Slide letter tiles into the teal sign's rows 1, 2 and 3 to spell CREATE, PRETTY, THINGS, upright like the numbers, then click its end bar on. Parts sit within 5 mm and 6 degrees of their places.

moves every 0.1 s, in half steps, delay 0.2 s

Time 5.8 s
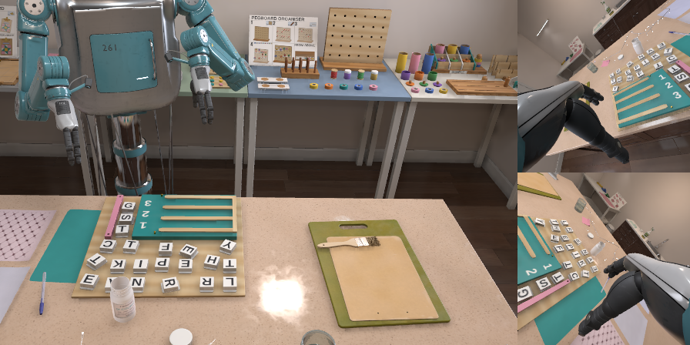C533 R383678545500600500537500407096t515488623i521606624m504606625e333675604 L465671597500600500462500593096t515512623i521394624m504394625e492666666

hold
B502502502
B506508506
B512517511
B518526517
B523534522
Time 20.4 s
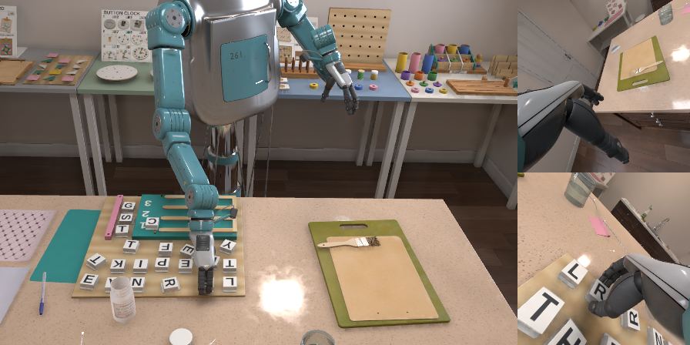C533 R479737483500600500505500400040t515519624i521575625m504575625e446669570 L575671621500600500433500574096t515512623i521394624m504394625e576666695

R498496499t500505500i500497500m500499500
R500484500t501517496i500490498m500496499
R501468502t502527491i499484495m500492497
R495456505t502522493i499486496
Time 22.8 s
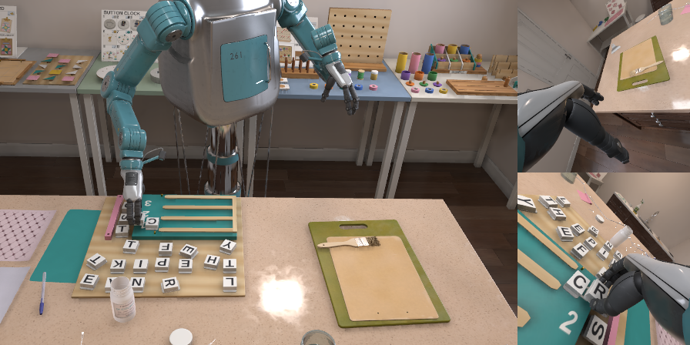C533 R424727537500600500505500400032t515524624i521570625m504571625e395667628 L575671621500600500432500574096t515512623i521394624m504394625e576666695

Rt501511498i500493499m500496499
hold
R500504500500498500500
R500510500i500494499
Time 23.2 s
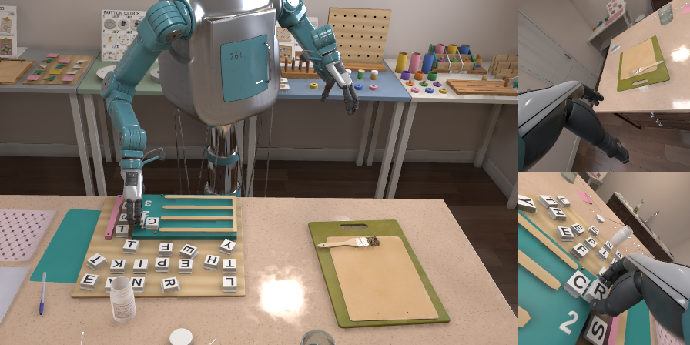C533 R424728537500600500505500400032t515524624i521570625m504570625e395667628 L575671621500600500433500574096t515512623i521394624m504394625e576666695

R500518500500498500500t500510498m500497499
R500524500500498500500t500509498
R502520499
R506512500t500508499i500495499
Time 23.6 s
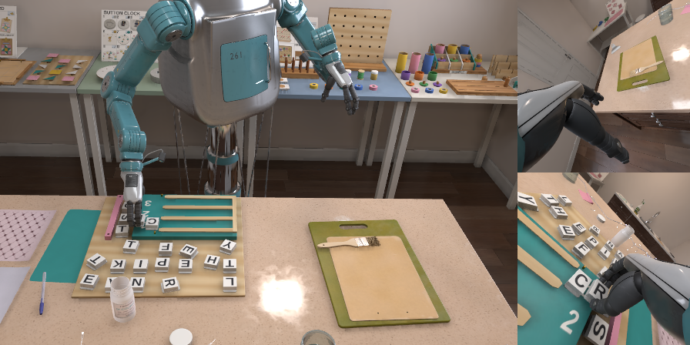C533 R424730537500600500506500400032t515524624i521570625m504571625e395668628 L575671621500600500433500574096t515512623i521394624m504394625e576666695

R516506500
R529502500
R538502502t501508498
R540502504i500496499m500498500
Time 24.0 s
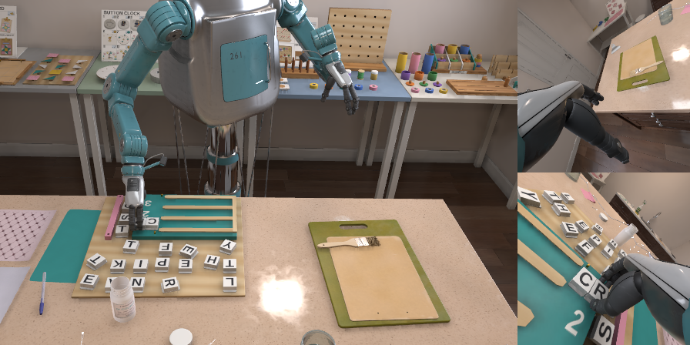C533 R425732537500600500507500400032t515523625i521570625m504570625e396669627 L574670621500600500433500574096t515512623i521394624m504394625e576666695

R536502503t501507498
R525502502t501509498i500495499
R513502501t501511498i500493499m501497500
R504502501t501513497i500492498m501496499
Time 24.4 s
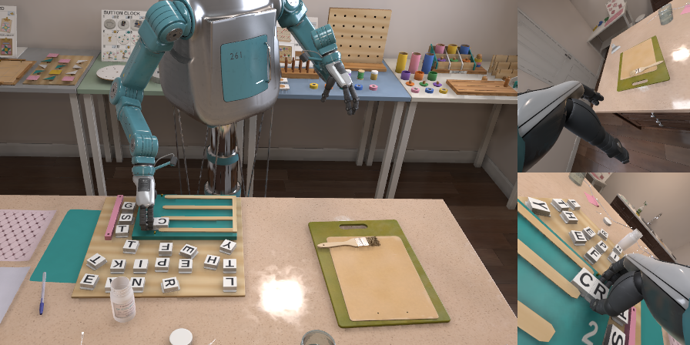C533 R433732538500600500507500400032t515523624i521570625m504571625e401672628 L575671621500600500432500574096t515512623i521394624m504394625e576666695

hold
Rm500496499
Rt501512498i499493499
Rt501509498i499495499m500497499
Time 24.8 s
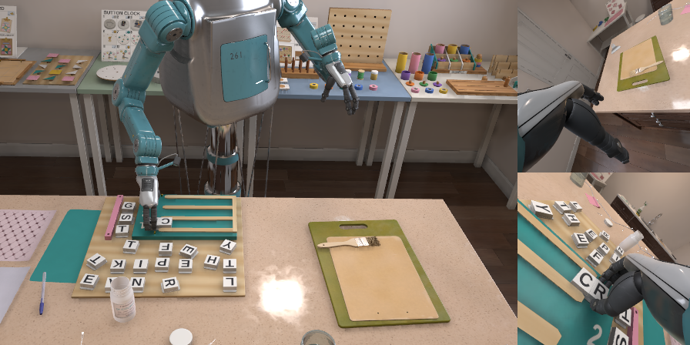C533 R434732538500600500507500400031t515524624i521570625m505570625e403673628 L575671621500600500433500574096t515512623i521394624m504394625e576666695

R502502501t500503500i500498500m500499500
R504502501t500499500i501500500m500501500
R506502500t500499500i501501500e494498493
R506500500t500498500i500502500m500502500e489494490
R504492499t500498500i500503500m500503501
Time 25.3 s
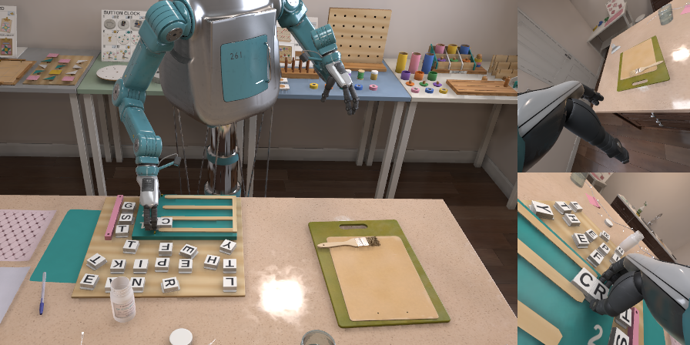C533 R435732538500600500507500400034t515522624i521571625m504571625e402673627 L575671621500600500433500574096t515512623i521394624m504394625e576666695

R502484499t500495500i500504500m500506501
R505470495i500504500m500504500
R510464485
R526472460t501499500m500501500
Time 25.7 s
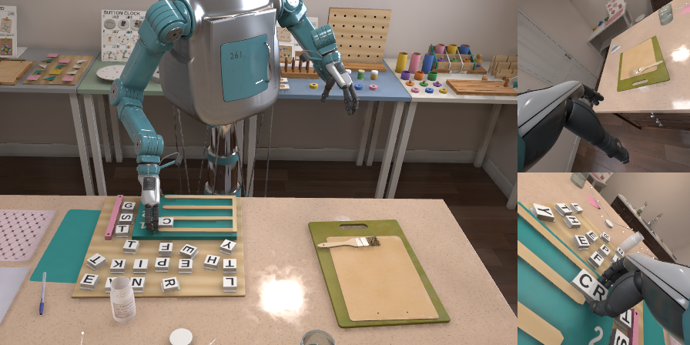C533 R436731538500600500507500400039t514520624i522574625m504574625e401672627 L574671621500600500433500574096t515512623i521394624m504394625e576666695

R541488435
R556496417
R564498406
R567500401500502500500
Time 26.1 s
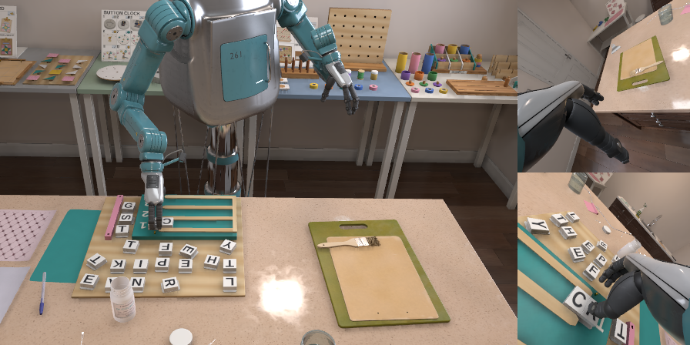C533 R442726528500600500507500400045t515517624i521576625m504577625e407676614 L574671621500600500432500574096t515512623i521394624m504394625e576666695

R565504402
R561510411
R551518426
R535522451
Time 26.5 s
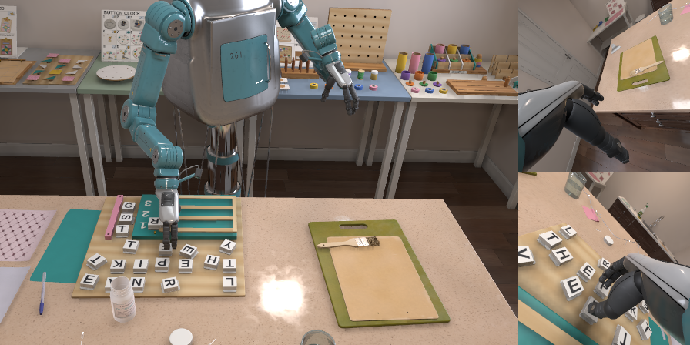C533 R455726510500600501506501400045t515517624i521576625m504577625e417678598 L575671621500600500432500574096t515512623i521394624m504394625e576666695

R518520474
R506516492
R502510499
hold
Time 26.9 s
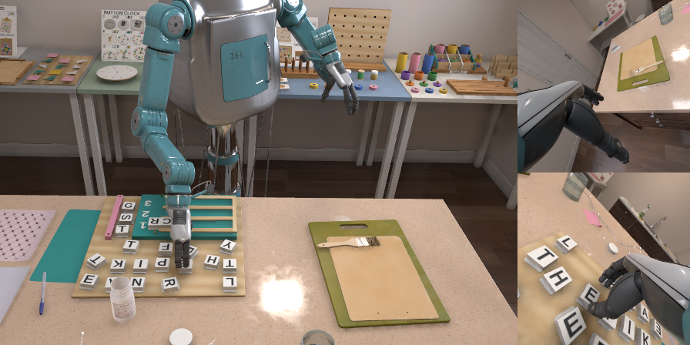C533 R463730499500600501506501400045t515517624i521576625m504577625e427677587 L575671621500600500433500574096t515512623i521394624m504394625e576666695

hold
hold
R500514500t500501500
R502526499t500505500i500497500m500499500
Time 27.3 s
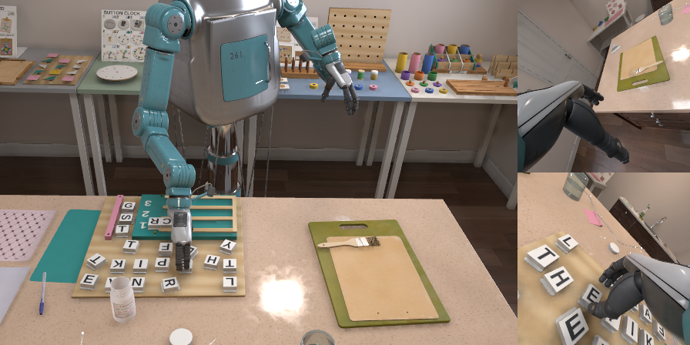C533 R463731499500600500506500400045t515517624i521576625m504577625e427677587 L575671621500600500433500574096t515512623i521394624m504394625e576666695

R502528501t500502500i500499500m500498500
R501522502t500504500i500497500
R500514500t500499500i499500500
R500504500
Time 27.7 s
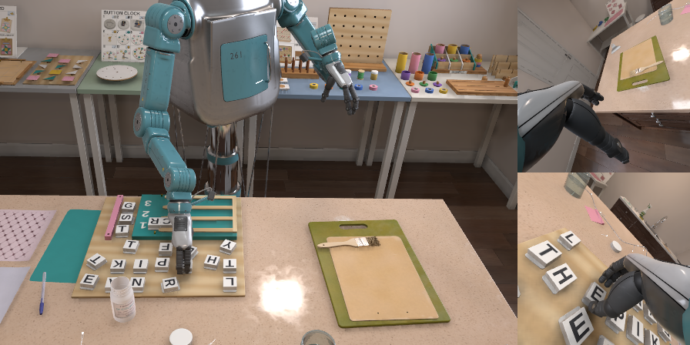C533 R463736499500600500506500400041t515520624i521575625m504575625e429677587 L575671621500600500432500574096t515512623i521394624m504394625e576666695

Ri500501500
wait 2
R498500499t500505500i500495500m500495500
R496500499
Rt500502500i500498500m500499500
